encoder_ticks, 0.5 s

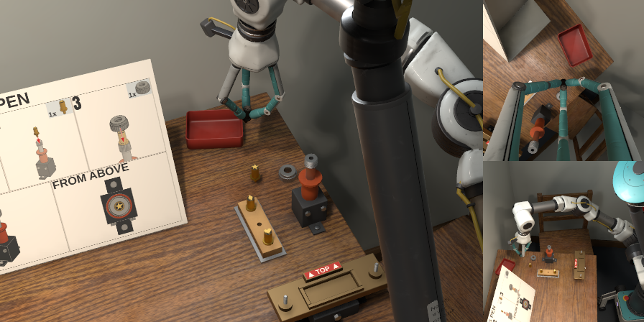R joints 147 21 -113 44 -64 97 -75, 805 -150 143, 16 2 -99, 10 -100 0, 9, tips 0 -11 199, 10 5 199, -9 5 199. Torso joints 91. Base. Camera -86 353 1134, 59 -32 -74, -51 -86 -4
3715,2284,767,2554,1320,3148,1197,9,0,-11,199,10,5,199,-9,5,199,91,0,0,2048

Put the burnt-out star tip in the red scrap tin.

3604,2168,763,2318,1297,3062,1089,0,0,-2,196,-4,-2,194,5,-1,194,91,0,0,2048
